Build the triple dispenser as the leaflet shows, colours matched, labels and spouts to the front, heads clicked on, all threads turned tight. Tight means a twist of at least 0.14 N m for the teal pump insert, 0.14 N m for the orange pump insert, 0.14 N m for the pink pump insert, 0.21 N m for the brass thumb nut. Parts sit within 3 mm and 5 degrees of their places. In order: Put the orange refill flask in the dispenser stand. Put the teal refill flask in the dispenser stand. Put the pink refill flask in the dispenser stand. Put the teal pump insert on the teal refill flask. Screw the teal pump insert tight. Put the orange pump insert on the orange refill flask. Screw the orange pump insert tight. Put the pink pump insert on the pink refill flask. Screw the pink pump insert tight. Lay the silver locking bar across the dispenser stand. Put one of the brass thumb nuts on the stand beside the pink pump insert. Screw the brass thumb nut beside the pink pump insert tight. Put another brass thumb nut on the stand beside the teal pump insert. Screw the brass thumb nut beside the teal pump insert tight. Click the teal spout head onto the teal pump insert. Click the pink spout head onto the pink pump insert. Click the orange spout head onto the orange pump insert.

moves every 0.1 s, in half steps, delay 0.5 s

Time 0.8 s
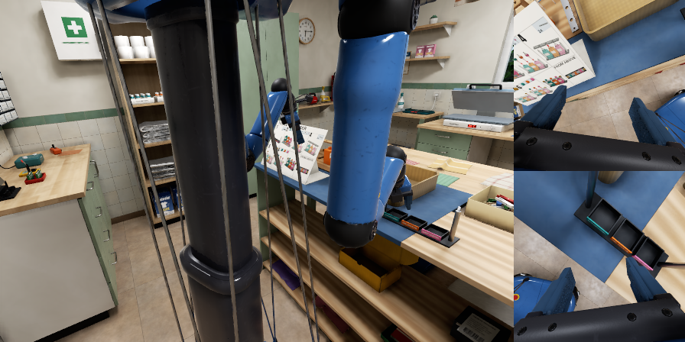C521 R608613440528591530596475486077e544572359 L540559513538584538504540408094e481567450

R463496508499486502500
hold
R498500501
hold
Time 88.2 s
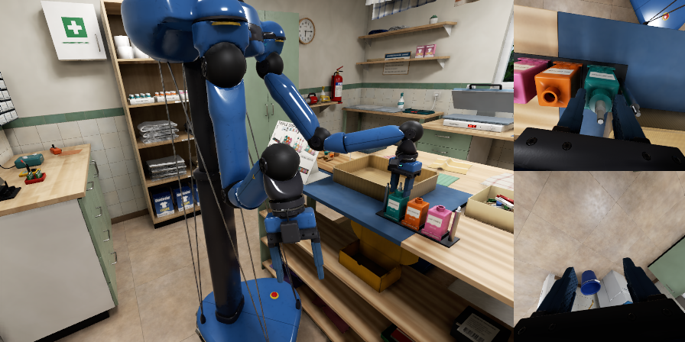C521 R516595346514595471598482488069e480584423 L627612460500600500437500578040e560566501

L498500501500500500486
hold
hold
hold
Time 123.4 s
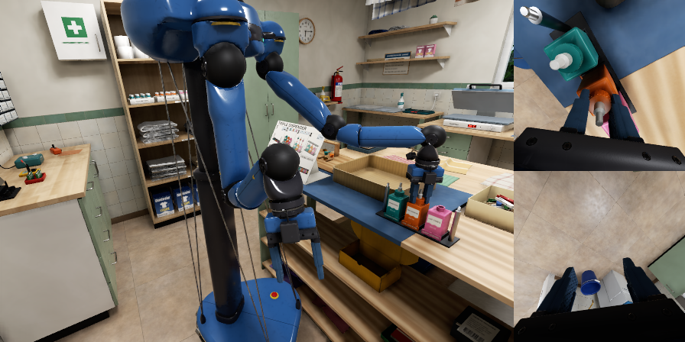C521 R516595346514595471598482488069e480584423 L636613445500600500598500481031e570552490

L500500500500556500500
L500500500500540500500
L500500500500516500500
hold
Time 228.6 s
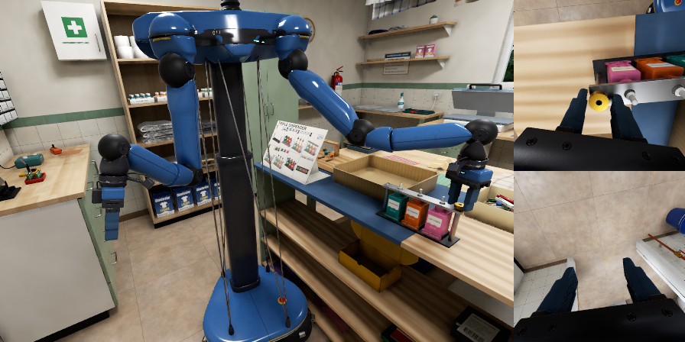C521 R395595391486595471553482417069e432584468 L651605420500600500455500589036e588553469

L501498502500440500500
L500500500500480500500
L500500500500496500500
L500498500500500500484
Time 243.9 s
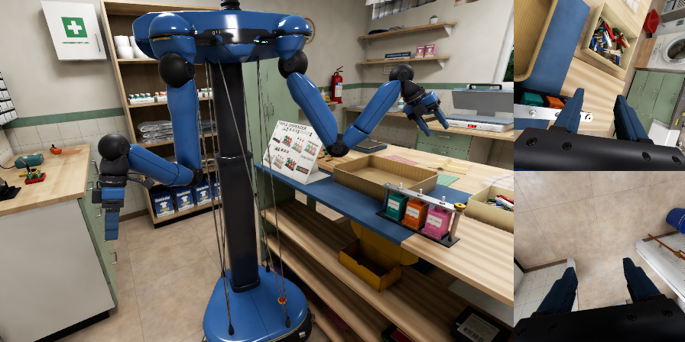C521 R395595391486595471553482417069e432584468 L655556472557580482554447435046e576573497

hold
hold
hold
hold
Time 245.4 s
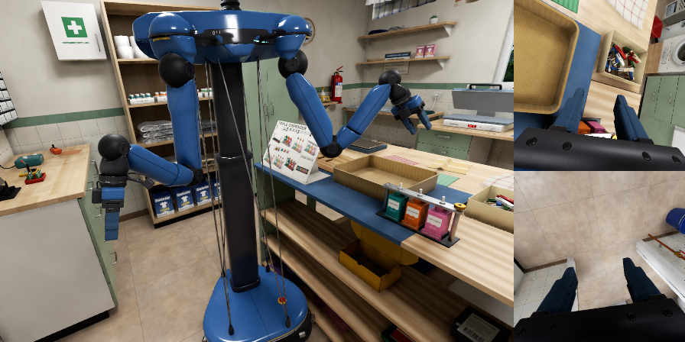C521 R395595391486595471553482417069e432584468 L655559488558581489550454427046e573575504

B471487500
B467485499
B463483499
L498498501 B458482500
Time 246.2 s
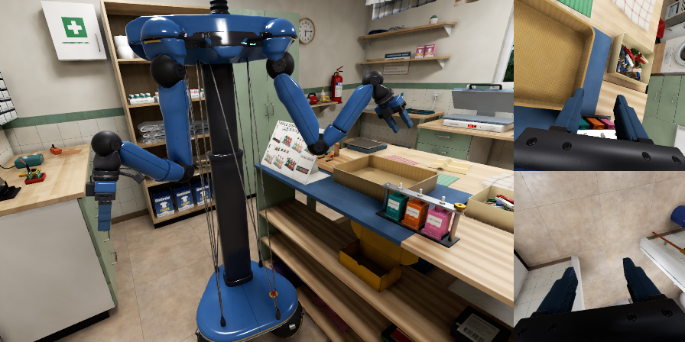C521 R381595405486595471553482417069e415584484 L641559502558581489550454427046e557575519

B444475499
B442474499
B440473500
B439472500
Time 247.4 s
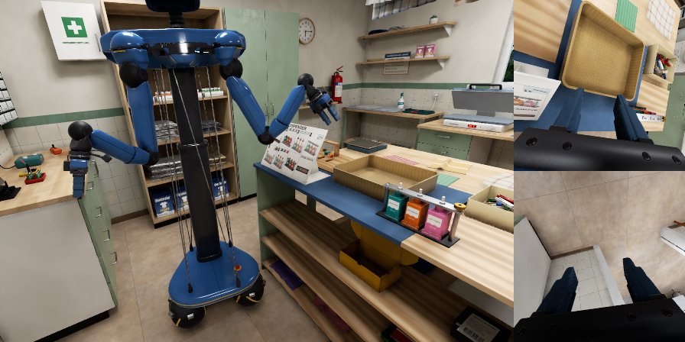C521 R324595463486595471553482417069e358584542 L584559558558581488550454427046e500575577

B448476500
B452478500
B455480500
B458481500
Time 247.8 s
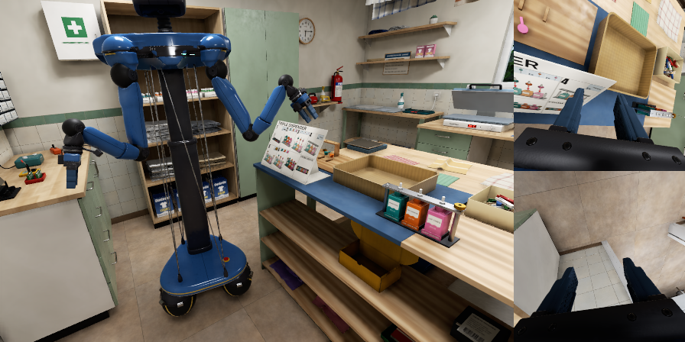C521 R303595483486595471553482417069e338584562 L564559579558581488550454427046e480575597

B462482499
B466485499
B470487500
B475489500
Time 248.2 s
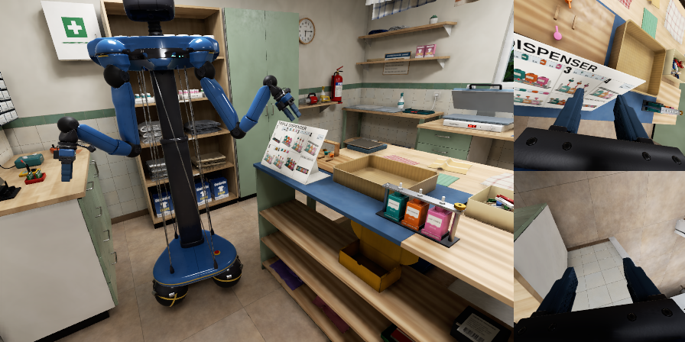C521 R286595501486595471552482417069e321584579 L546559596558581488550454427046e463575614

B480491500
B485493500
B489495500
B494497500
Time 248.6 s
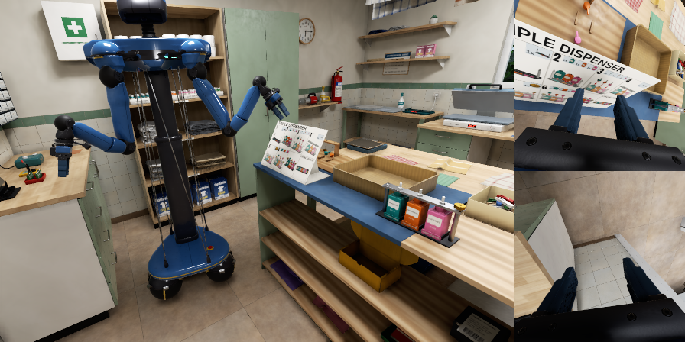C521 R273595514486595471552482417069e309584592 L534559609558581488550454426046e451575626

B498500500
B499504500
B498509500
B496513499
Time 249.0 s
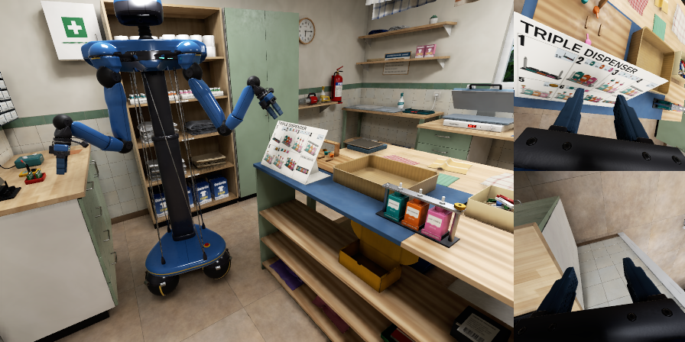C521 R266595520486595471552482417069e303584597 L527559615558581488550454426046e445575631

B494518499
B492522499
B491526499
B491529499
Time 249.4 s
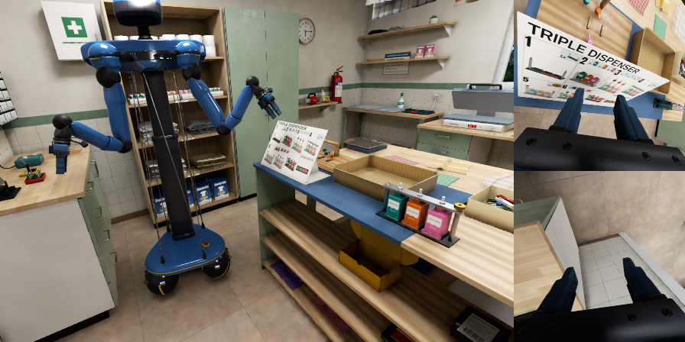C521 R266595521486595471552482417069e304584599 L527559616558581488550454426046e447575633

B490532499
B488536499
B487539499
B486541498
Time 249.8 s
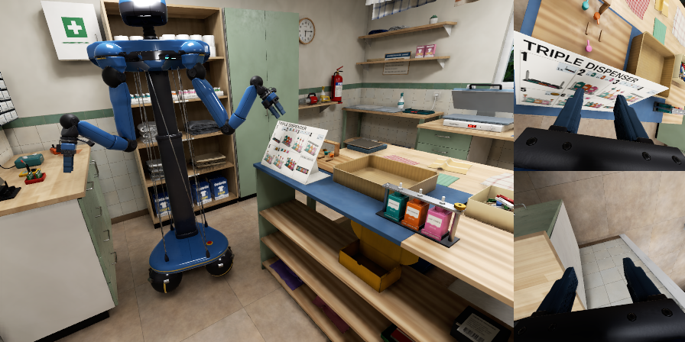C521 R273595527486595471552482416069e312584605 L534559621558581488549454426046e454575639

B486543498
B485546498
B484547499
B484548499
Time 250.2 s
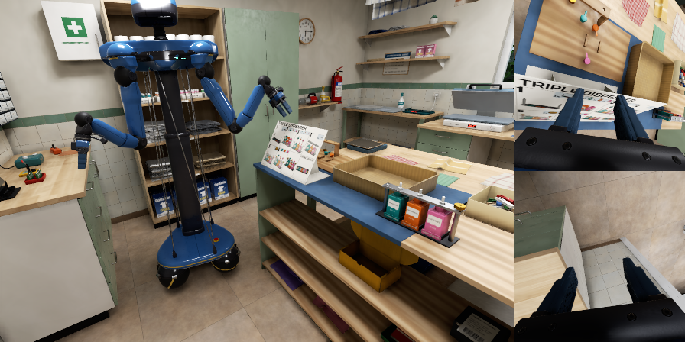C521 R285595537486595471552482416069e325584615 L547559630558581488549454426046e467575649

B485548498
B484549498
B484548498
B484548498
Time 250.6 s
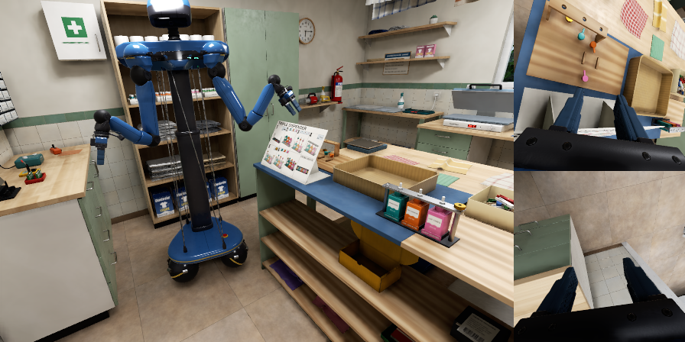C521 R301595551486595471551482416069e341584629 L563559642558581488549454426046e484575661

B485547498
B485545499
B486543499
B486541498
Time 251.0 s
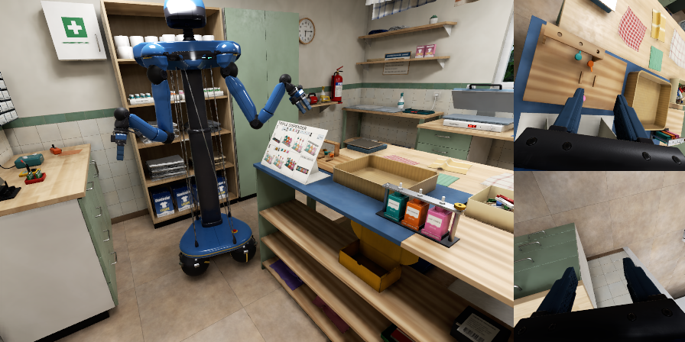C521 R319595565486595471551482416069e359584643 L581559655557581487548454426046e502575675

B487539498
B488535499
B489532499
B490529499
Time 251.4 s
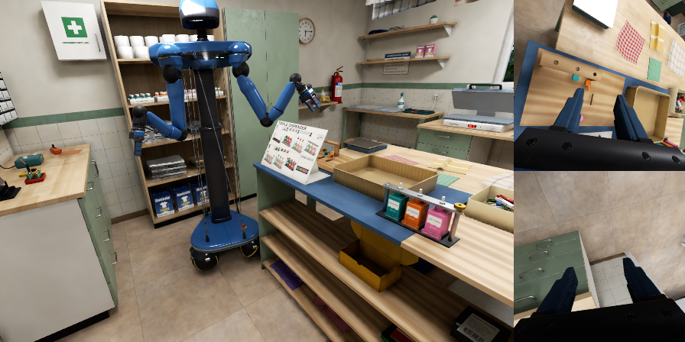C521 R335595579485595471551482416069e375584656 L598559668557581487548454425046e518575687

B492525499
B493521499
B495517499
B496513500
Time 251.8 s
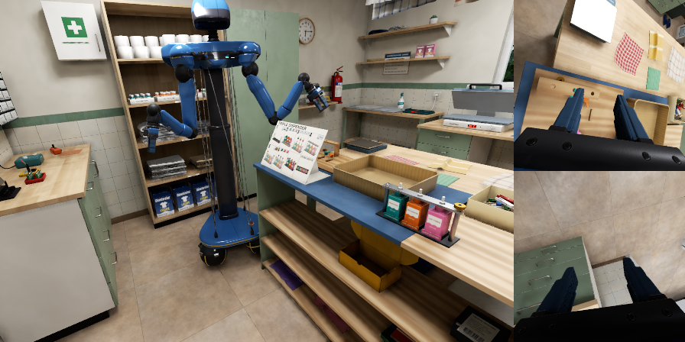C521 R349595590485595471550482415069e389584667 L612559678557581487548454425046e532575697

B497508500
hold
hold
hold
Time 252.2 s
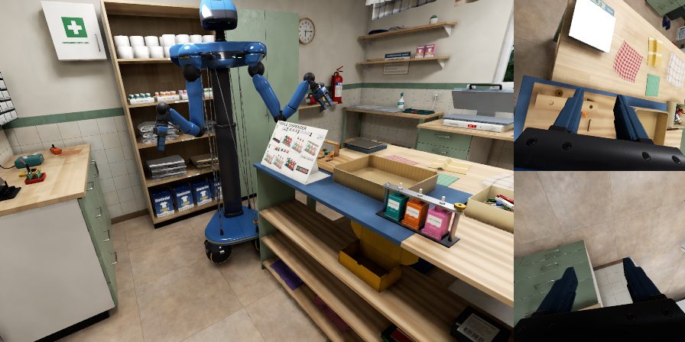C521 R357595597485595471550482415069e397584673 L621559684557581486548454425046e540575703

hold
hold
hold
L512522499501500502500
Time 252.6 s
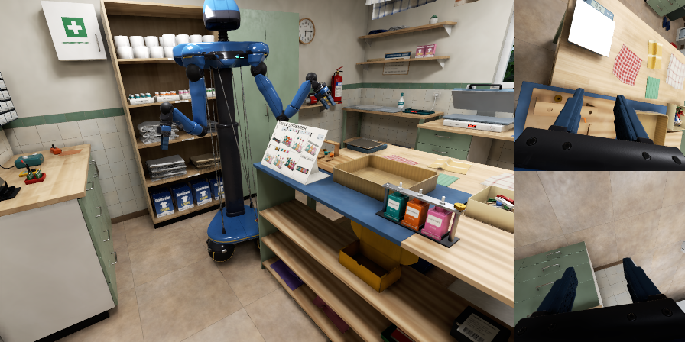C521 R360595599485595471550482415069e398584674 L623559686557581486548454425046e542575704

L521546494502500506500
L530568488501500510500
L534584487501502512500
L528594488499502519500
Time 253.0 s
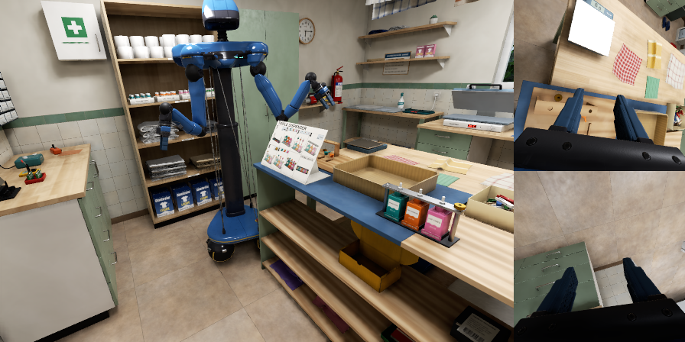C521 R359595598485595471550482415069e398584674 L623559685557581487547454425046e541575704

L520596490497502526500
L510590491496504530500
L498582494494504533500
L491572496495504535500
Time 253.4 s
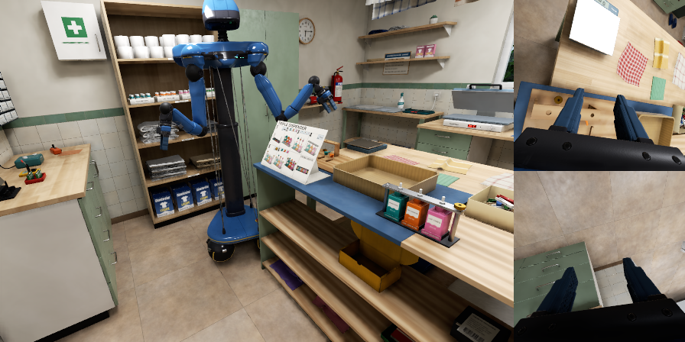C521 R359595599485595471550482415069e398584674 L628571684552584487550457425046e540576704

L485564498495504535500
L481560499492504533500
L479554499492504533500
L477550500492506533500
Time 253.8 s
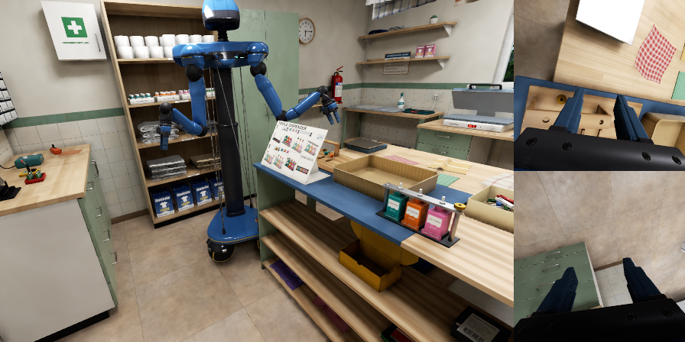C521 R359595599485595471550482415069e398584674 L632592681534593484556467424046e543574705

L477546500492504533500
L473544501492504533500
L473540501490504534500
L471538501490504534500
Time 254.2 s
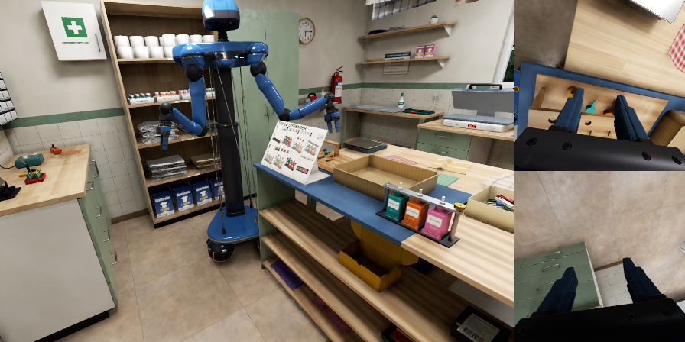C521 R359595599485595471550482415069e398584674 L628606681508597479561478424046e549571706

L471536501492504531500
L476528502495504526500
L484520502495502520500
L492510500
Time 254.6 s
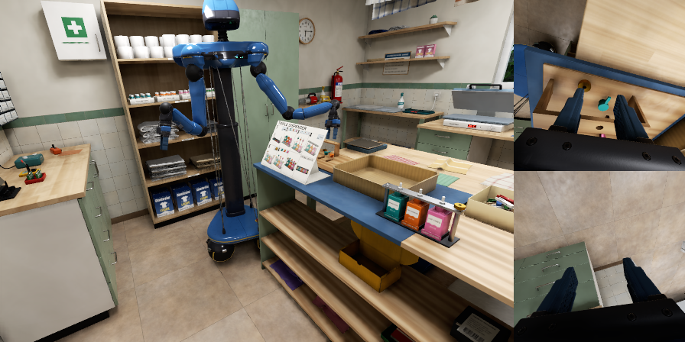C521 R359595599485595471550482415069e398584674 L623617681482594473562490422046e555567707

L496502501499500502500
hold
hold
L494510493
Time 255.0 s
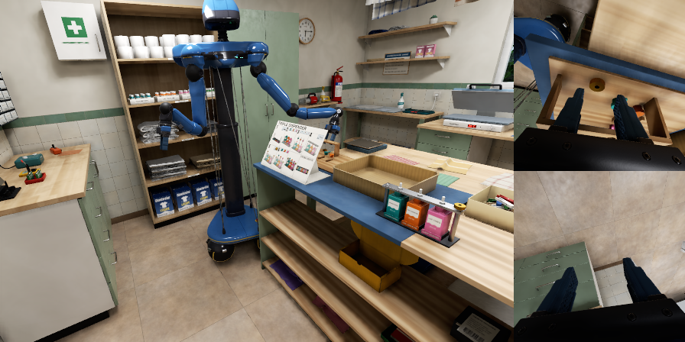C521 R359595599485595471550482415069e398584674 L617624681460586468561499421046e562562707

L488524487
L483532484
L483532484
L484526488
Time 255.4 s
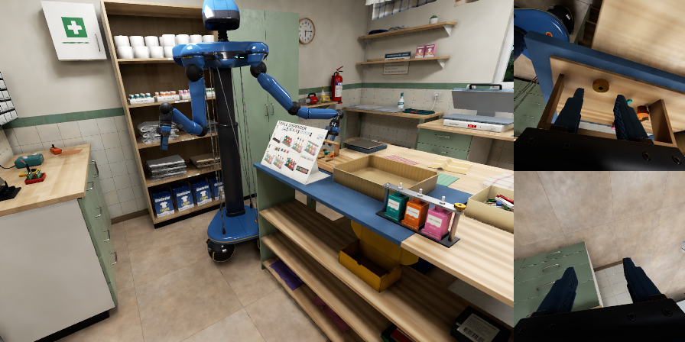C521 R359595599485595471550482415069e398584674 L616625681458585467561500421046e563561707

L490518492
L495508497
hold
L501500502
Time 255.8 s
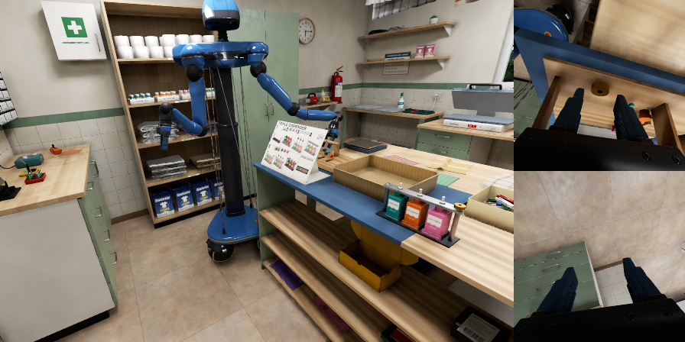C521 R359595599485595471550482415069e398584674 L614630678458585467561500421046e560563706

L501500502500500500460
L500500500500500500460
L500498500500500500460
hold
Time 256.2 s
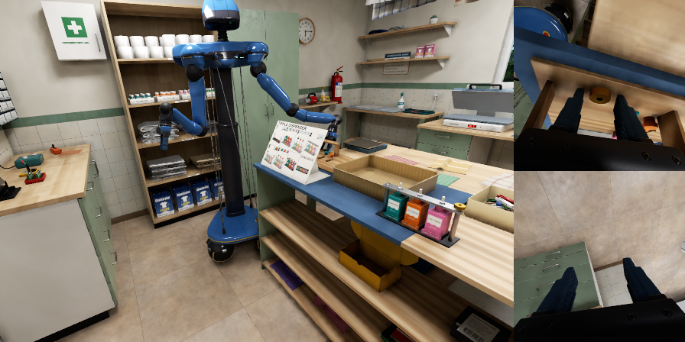C521 R359595599485595471550482415069e398584674 L611634677458585467561500421046e559564706

L500500500500500500465
hold
hold
hold
hold
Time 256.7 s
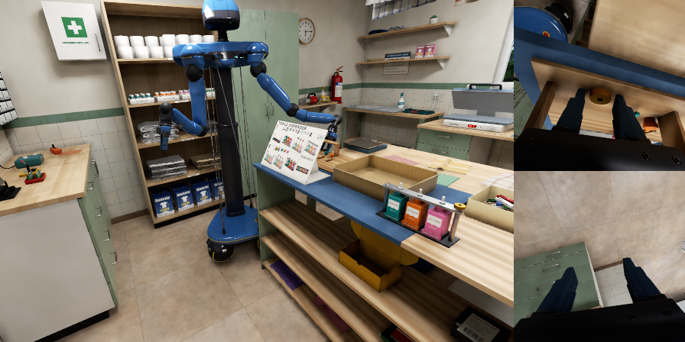C521 R359595599485595471550482415069e398584674 L612634677458585467561500421028e560564706

L505482505
L515460509501500498500
L531444506502498491500
L542440501502494483500
L547448492503492474500
L544462480504490468500
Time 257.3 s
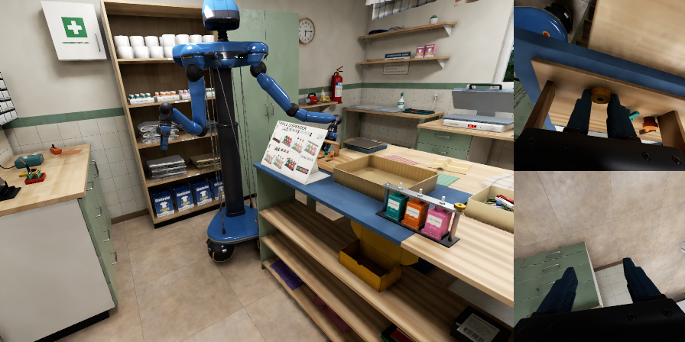C521 R359595599485595471550482415069e398584674 L612633677458585467561500421026e560564706

L545468474503490464500
L545468474503490464500
L545468474503490464500
L545468474501490465500
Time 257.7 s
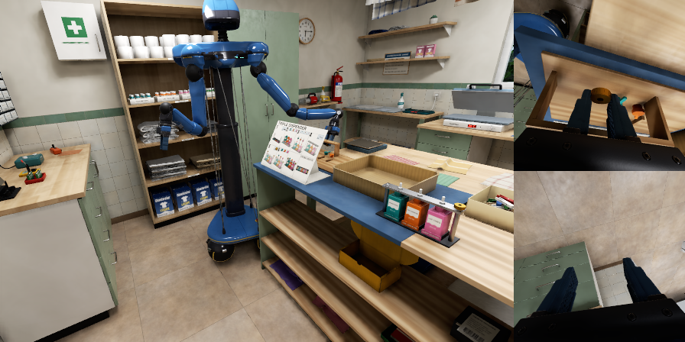C521 R359595599485595471550482415069e398584674 L619621678468589468563495423026e559564706

L543468474501490465500
L543464476501488465500
L543460474501488465500
L538456473501488465500
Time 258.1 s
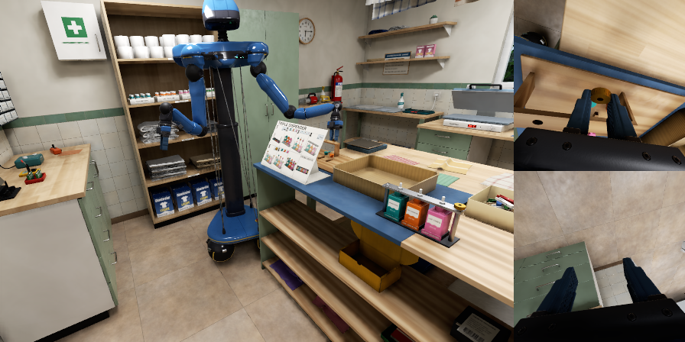C521 R359595599485595471550482415069e398584674 L629614672495595469566480427026e554568704

L532448473499488465500
L524438473498488468500
L505424472499486471500
L485410473498484478500
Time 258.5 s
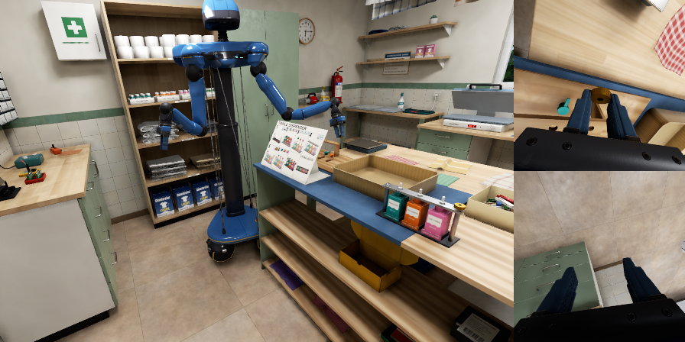C521 R359595599485595471550482415069e398584674 L639606667523593470564463433026e549570701

L460410482497486490500
L441416489497488503500
L428424494497490513500
L425430497497492519500
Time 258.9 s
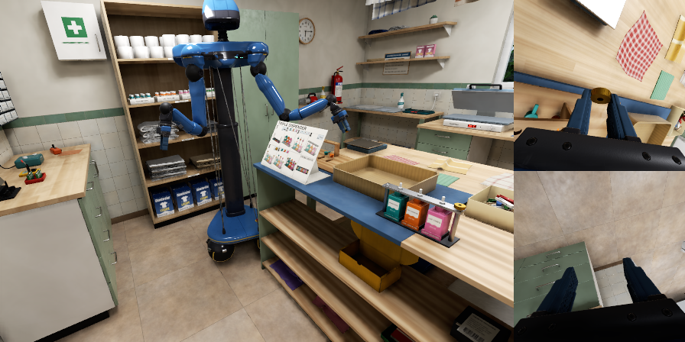C521 R359595599485595471550482415069e398584674 L645594661548584473558447439026e545573699

L436444500499494519500
L451460501500496515500
L473478501
hold
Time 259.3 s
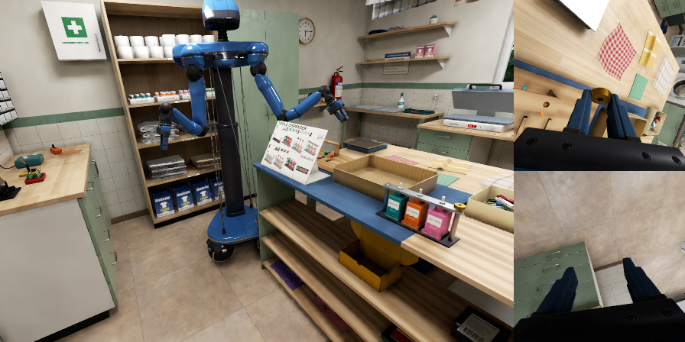C521 R359595598485595471550482415069e398584674 L635575657555580477562443446026e543573695

hold
L498502501501500502500
L498500501
hold
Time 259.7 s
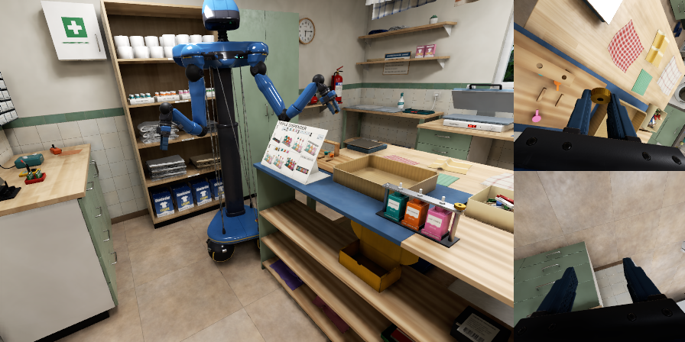C521 R359595599485595471550482415069e398584674 L623563657547585478570449450026e545571693

B500499500
B501495500
B503487500
B506477501
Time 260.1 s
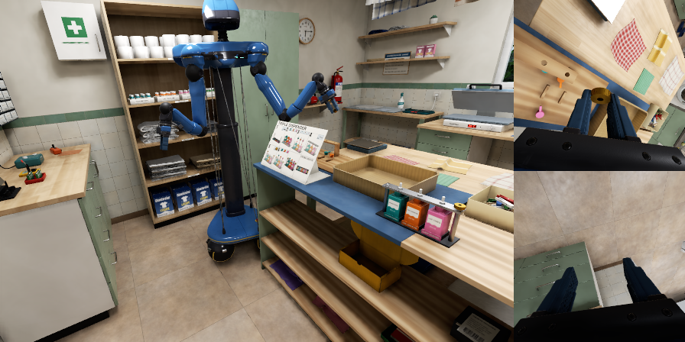C521 R359595599485595471550482415069e398584674 L622563657546586479570450450026e545571693

L493496496 B508467501
B510458501
B512451501
B514446501
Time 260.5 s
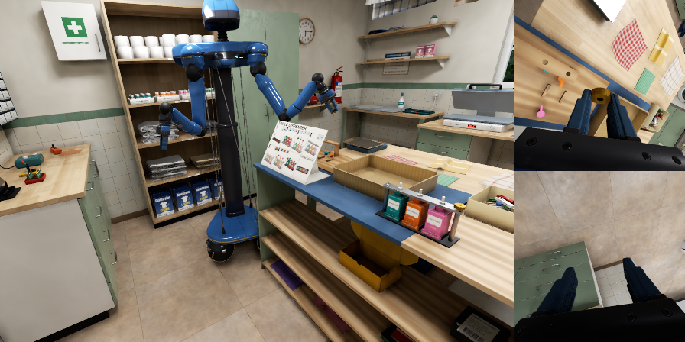C521 R358594598485595471550482415069e396584673 L621564656546586478571450450026e543571691

B515441502
B515438502
B515436502
B516435502
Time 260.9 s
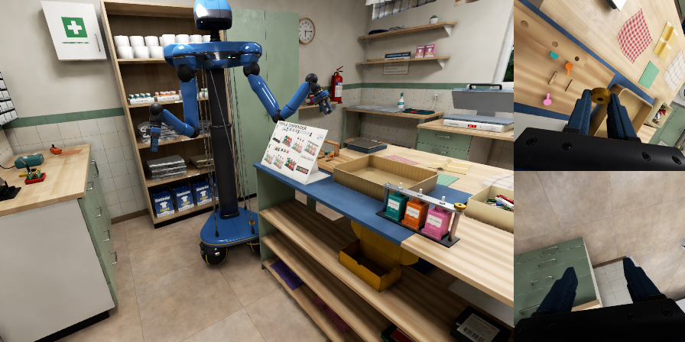C521 R342595587485595471550482415069e381584663 L605564647546586479571450450026e528571682

B516436502
B515438501
B514442501
B513447501
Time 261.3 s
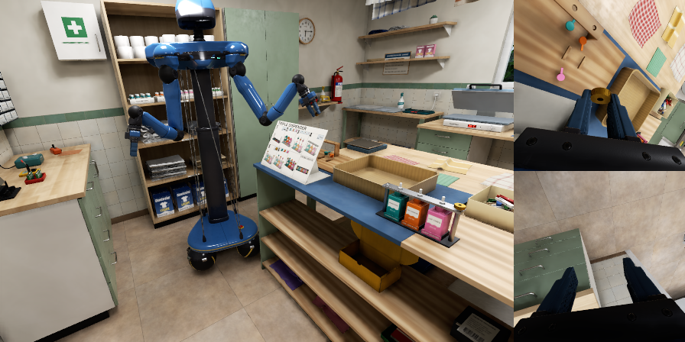C521 R319595572485595471551482416069e357584648 L582564632546586479571450450026e504571667

B512454501
B510462501
B507470501
B505479501
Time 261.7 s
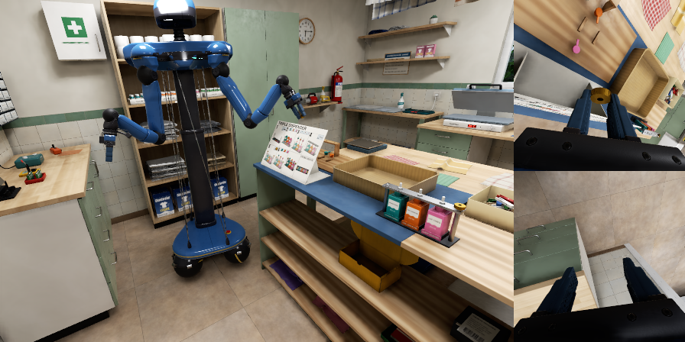C521 R295595555486595471551482416069e334584632 L557563617547586479571450450026e481571652

B503488501
hold
B502501500
B506503500
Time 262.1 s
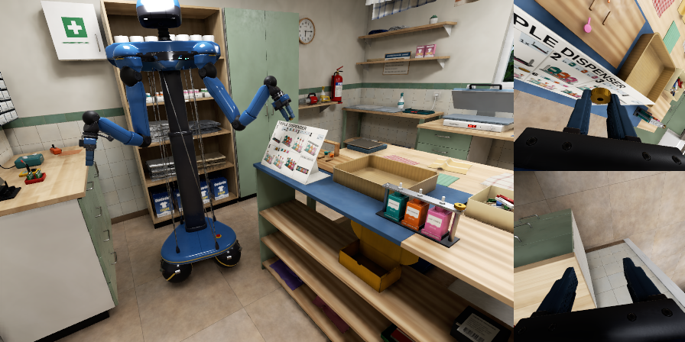C521 R280596545486595471551482416069e319584622 L542563608547586480571450451026e466571643

B509504500
B512504500
B516505500
B519506500
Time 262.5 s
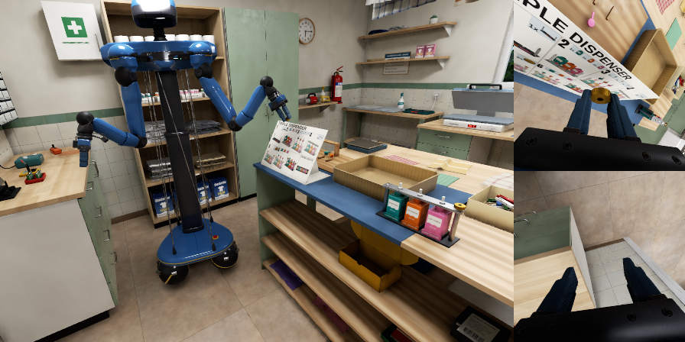C521 R278595543486595471551482416069e317584620 L540563606547586480571450451026e463571641

B521508501
B523509501
B525510501
B528510501
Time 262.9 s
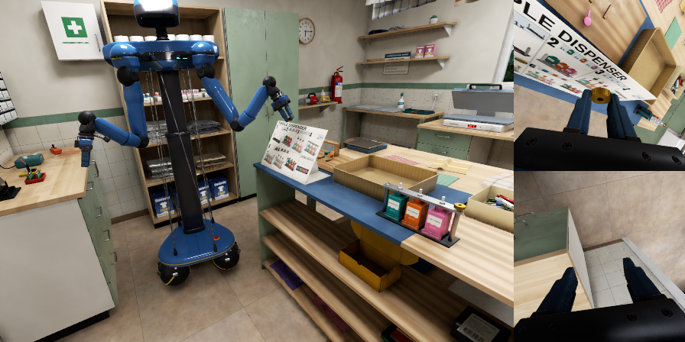C521 R282595539486595471551482416069e320584615 L544563602546586479571450451026e467571637

B531511501
B533512500
B534513500
B536513501
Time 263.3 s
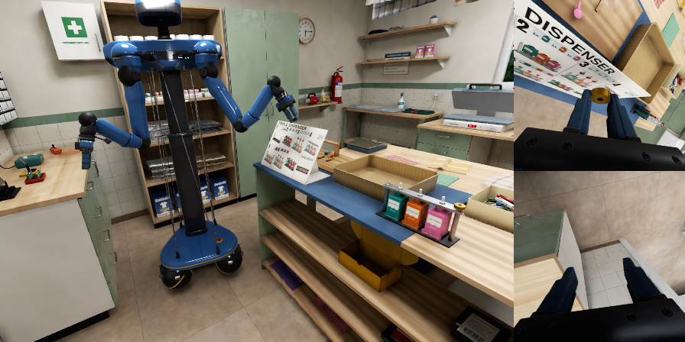C521 R290595531486595471552482416069e327584607 L551563595546586480571450451026e474571628

B537514502
B538514501
B539515501
B540515501
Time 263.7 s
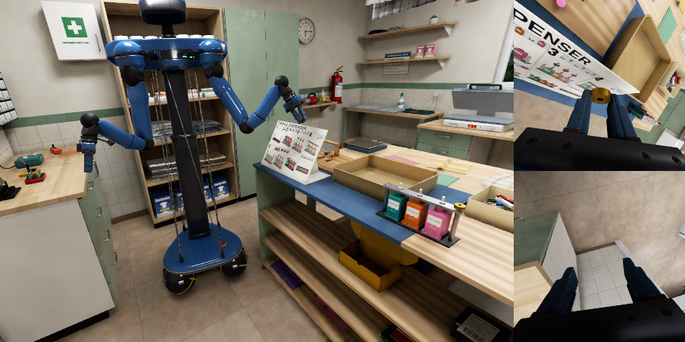C521 R300595519486595471552482416069e337584595 L561563583547586480571450451026e484571617

B541515501
B541515501
B541515501
B540515501
